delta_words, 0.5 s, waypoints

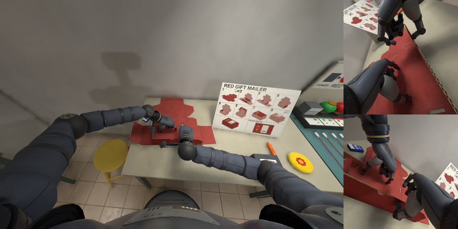R 60 596 338, 2 96 28, 10 -28 95, 30, tips 16 16 107, 16 78 107, 6 44 74, -10 40 66, -22 39 60. L -24 647 405, -1 100 1, -99 -1 -14, 58, tips 16 2 124, 14 -98 124, 6 -43 74, -10 -40 66, -22 -39 60. Base. Head 0 50. Camera 1443, 0 76 64, 100 0 0

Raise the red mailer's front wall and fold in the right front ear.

R right 21 up 16 near 31 tipnear 8 ccw 7 open 26t497482518i499518518m500500500r500500500l500501500 L left 4 down 19 near 2 tipaway 0 close 15t497482501i502515502m500500500r500501500l500500499 B500500500 E500500
